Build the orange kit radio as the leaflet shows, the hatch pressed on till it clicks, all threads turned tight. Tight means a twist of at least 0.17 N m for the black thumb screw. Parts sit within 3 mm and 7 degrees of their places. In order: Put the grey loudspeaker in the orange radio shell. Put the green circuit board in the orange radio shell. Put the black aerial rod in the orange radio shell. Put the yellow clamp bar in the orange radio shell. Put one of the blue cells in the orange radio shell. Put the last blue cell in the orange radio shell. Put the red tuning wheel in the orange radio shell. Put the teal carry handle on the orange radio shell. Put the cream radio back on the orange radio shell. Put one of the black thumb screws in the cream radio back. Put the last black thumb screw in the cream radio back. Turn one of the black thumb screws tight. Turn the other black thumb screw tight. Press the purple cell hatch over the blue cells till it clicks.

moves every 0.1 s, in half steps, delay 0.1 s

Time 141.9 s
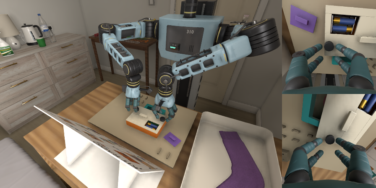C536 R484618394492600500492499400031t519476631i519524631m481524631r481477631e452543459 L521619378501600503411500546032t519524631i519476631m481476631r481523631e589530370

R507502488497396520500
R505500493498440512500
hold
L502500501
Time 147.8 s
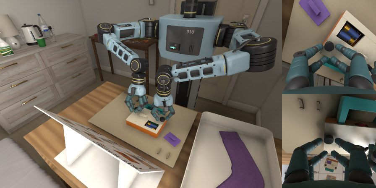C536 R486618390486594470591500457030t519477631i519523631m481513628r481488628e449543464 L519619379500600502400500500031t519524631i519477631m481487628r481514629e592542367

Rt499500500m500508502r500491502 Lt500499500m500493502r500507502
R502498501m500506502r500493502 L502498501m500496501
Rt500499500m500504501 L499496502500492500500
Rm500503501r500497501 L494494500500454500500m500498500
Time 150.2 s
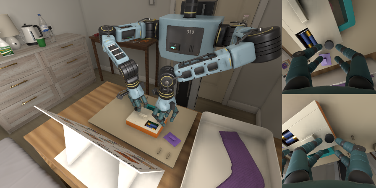C536 R492617396514599509440501580031t519476631i519524631m481523631r481477631e452545459 L522617370502600498579500562031t519524631i519476631m481476631r481523631e592535368

R482502515480340514500 L513498522498348499500e499484504
R479502509485340507500 L508500524498346499500e494486504
R477500504490340503500 L504502525500346500500e492486505
R477500498496340500500 L497506525500346500500e487490506
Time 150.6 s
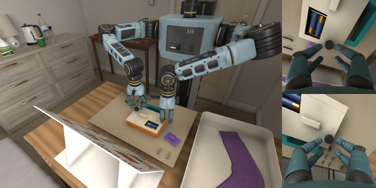C536 R488617398500600503400500505031t519476631i519524631m481523631r481477631e451544460 L524618374503600499508500600031t519524631i519476631m481476631r481523631e592532368

R479500492500340500500 L494506523499348502500e485490507
R480500486500342500500 L490508520500348500500e479490509
R485502484501342503500 L487508519500354500500
R490502481503340510500 L489506513500394500500
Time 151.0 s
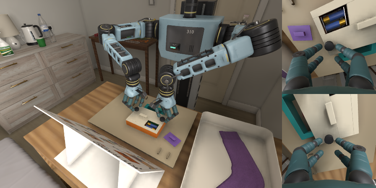C536 R485617396498600502432500427031t519476631i519524631m481523631r481477631e451544461 L522619377502600502431500573031t519524631i519476631m481476631r481523631e590530369

R497504480506340519500e519488471 L493502508498438499500
R504504478502340529500 L499500504
R508504479497350531500
R509502486497390525500
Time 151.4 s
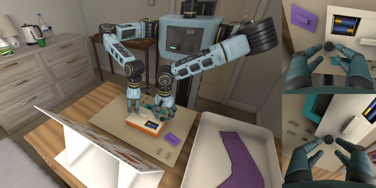C536 R484618393488599497512499401031t519476631i519524631m481523631r481477631e453543458 L521619378502600502410501543031t519524631i519476631m481476631r481523631e588529371

R507500494497436514500
R503498499
hold
hold
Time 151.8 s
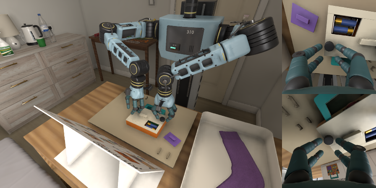C536 R484618391482598490548500412031t519476631i519524631m481523631r481477631e454541457 L521619378502600502410501543031t519524631i519476631m481476631r481523631e588529371

hold
Rt500505500i500494500m500494500r500505500 L502500501501500503500t500495500i500506500m500505500r500494500
R501500503t500502500i500498500m500498500r500501500 Lt500498500i500503500m500502500r500497500
R501500503500502500500t500506498i500490497m500490497r500510497 L502498501501502503500t500494498i500510497m500510497r500490497
R501500503502504501500t500504500i500495500m500495500r500504500 Lt500496500i500505500m500504500r500495500
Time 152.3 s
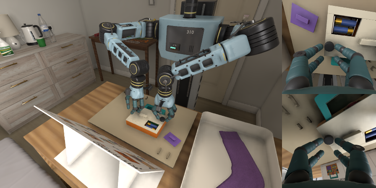C536 R484618391482598490548500412025t519479631i519521631m481520631r481479631e453541457 L521620378501600502410500543025t519521631i519479631m481479631r481520631e588529370

L499498502500504500500t500499500
R500498504501512498500t500497501i500502501m500498501r500502502 L499498502500504500500t500502501i500498501m500502501r500498501
R497500508502548490500m500498501r500503501 Lm500503501r500498500
R493502514503592480500t500501500i500498500m500499500r500501500 Lt499500500i500502499m500502500r500499500
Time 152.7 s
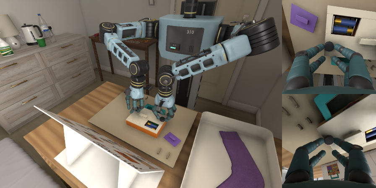C536 R484618391482598491546500411022t519481631i519519631m481515631r481483631e454541457 L521619378501600503410500545022t519520631i519481631m481483631r481515631e588529370

R493504519503628474500t500509497i500488496m500490496r500509496 L502500501t500493498i500512496m500508497r500491497
R498504523500646472500t500515495i500479492m500482492r500517492 L502500501500508500500t500486495i500521492m500516492r500483492
R504502525497654480500t500516494i500475489m500479489r500520490 L507498498499544502500t500484494i500526489m500520490r500478489
R508500524496656488500m500486492e490504515 L511498493499586502500i500524489r500485491e511510493
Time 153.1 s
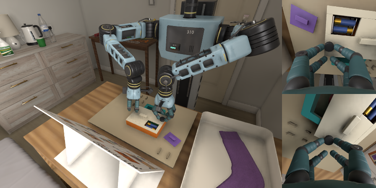C536 R484619394492600500490499401019t519482630i519518631m481507628r481492628e452544459 L521620378501600503411500546019t519518630i519483631m481491628r481507628e589530370

R516500521498658495500t500516494m500487493 L515498488499622502500i500525489r500487493e514512492
R519498518498658499500i500476489 L514498484500640500500r500487493e514514492
R523498513500660500500 L511498481498648499500e514516492
R525498507500660500500 L508498479498652499500e509520493
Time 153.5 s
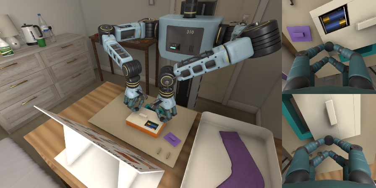C536 R485619397498600502418500442018t519483630i519517631m481505627r481494627e451544461 L523620376502600502448499585018t518518630i519483631m481493627r481504627e591531369

R525498501504660500500 L502498477499652502500e507518494
R525496496511660498500 L498498478499654502500e504516495
R522496491519660490500 L492498480500654500500e499516497
R518494485523660483500 L489498483500654500500e496516499
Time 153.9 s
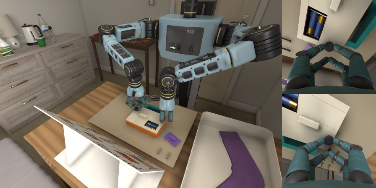C536 R489619398501600505403500525018t519483630i519517631m481505627r481494627e452545460 L523619373502600500527500596018t518518630i519483631m481493627r481504627e592534368

R513494483522658474500 L486498486500652500500e492518499
R507494481520658469500 L483498489499652502500e492518499
R501494481513658464500 L479498494499654502500e489516500
R495494483504658465500 L477498498499654502500e487516501
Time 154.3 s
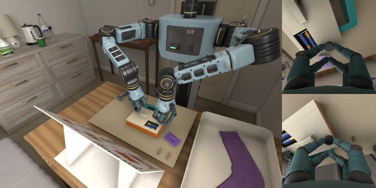C536 R492619395520598508457501590018t519483630i519517631m481505627r481494627e452547460 L521620370501600498590500545018t518518630i519483631m481493627r481504627e592536368

R493496485499660474500 L477498504497654501500e487518501
R492496486495660485500 L480498508497654501500e487516501
R492496488496660492500 L481498512497652501500e489514502
R490498492497658497500 L484500515500652500500e489514502
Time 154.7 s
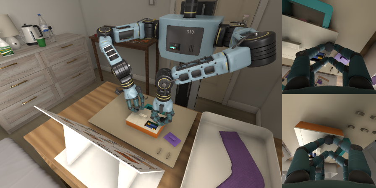C536 R491618392532594485542500591018t519483630i519517631m481505627r481494627e447548469 L517619370498600498593501463018t518517630i519483631m481493627r481504627e590538368

R489498494496658499500 L489500519500654500500e489512502
R488498498496658499500 L492498523500654500500
R487498500498658499500 L497498525499654502500
R487498501500650500500 L502498524499652502500e498510499
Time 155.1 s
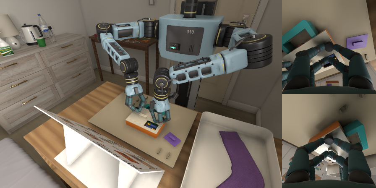C536 R489618390510593466596500527018t519483630i519517631m481505627r481494627e446544472 L514620373497600499535501406018t518518630i519483631m481493627r481504627e589540368

R491498501500612500500 L506498524497652501500e503506499
L511498523498654499500e503506499
L516498521498654499500e505508498
R502498501499510502500 L519498518500654500500e512506496
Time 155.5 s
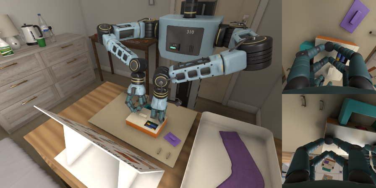C536 R486618390487594467592500462018t519483630i519517631m481505627r481494627e448545466 L515620376497600501455500411018t518518630i519483631m481493627r481504627e589541368

L522498515500652500500e512506496
L522498510500646500500e512506496
L517498506500606500500e510504497
R501498503 L511498504500562500500e503504499
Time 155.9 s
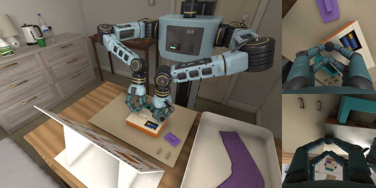C536 R486618390485594468591500458018t519483630i519517631m481505627r481494627e449545465 L518620378499600503404500473018t518518630i519483631m481493627r481504627e591542367

L505498504
hold
L501498503
hold
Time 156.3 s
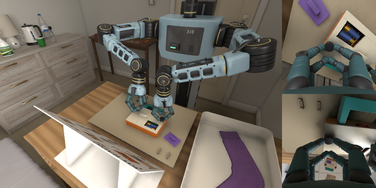C536 R486618390485593468591500458018t519483630i519517631m481505627r481494627e449544465 L519620379500600503400500500018t518518630i519483631m481493627r481504627e592542367

Rt500512496i500481492m500490495r500510495 Lt500489496i500519492m500510495r500490495
Rt500504499i500493498m500497499r500503499 Lt500496499i500507498m500503499r500497499
R502496501t500499500i500501500m500501500r500499500 Lt500501500i500499500m500499500r500501500
Rt500497500i500503500m500503500r500497500 Lt500503500i500497500m500497500r500503500
Rt500495500i500505500m500505500r500495500 Lt500505500i500495500m500495500r500505500
Rt500494500i500506500m500512502r500489502 Lt500506500i500495500m500490502r500512502
Rt500496500i500504500m500513503r500488503 L502498501t500503501m500489503r500513503
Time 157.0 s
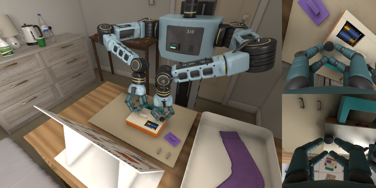C536 R486618390485593468591500458027t519478631i519521631m481509628r481490628e449544465 L519619379500600503400500500027t519522630i519479631m481489628r481509628e592542367

Rt500499500m500512502r500490502 Lm500490503r500512503
Rt500501500m500508502r500493502 Lm500493502
Lt500499500r500505501
R501498503 L499496502500492500500
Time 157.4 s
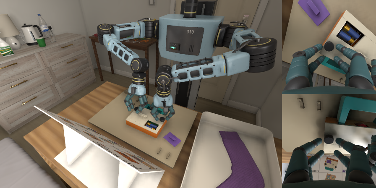C536 R486618390485593468591501458032t519476631i519524631m481522631r481478631e449544465 L519619379500600503400500500032t519524631i519476631m481479631r481521631e592542367

L494494500500454500500m500498500
L488492498500410500500e490496503
L483492494500374500500e488494504
R502498501500492500500 L482490491500356500500e485490505
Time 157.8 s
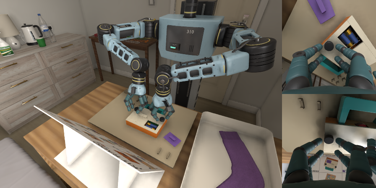C536 R486618390485593468591501458031t519476631i519524631m481523631r481477631e449544465 L517619378499600503404500472031t519524631i519476631m481477631r481523631e591542367

R506496500498454499500 L483492487500350500500e490488505
R510494502496412500500 L487494484500348500500e490488505
R514490503496378500500 L491496479500348500500
R514488503496362499500 L495498479500348500500
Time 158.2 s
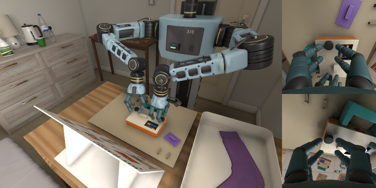C536 R488617390494593465599500484031t519476631i519524631m481523631r481477631e448544467 L515618376497600501454500411031t519524631i519476631m481476631r481523631e589540368

R514488503498354499500 L499498478500348500500
R513492505498352499500 L504498478500346500500e497494501
R512496507498352499500 L510500480500346500500e502490501
R511496510498352499500 L515500482500346500500e506486500
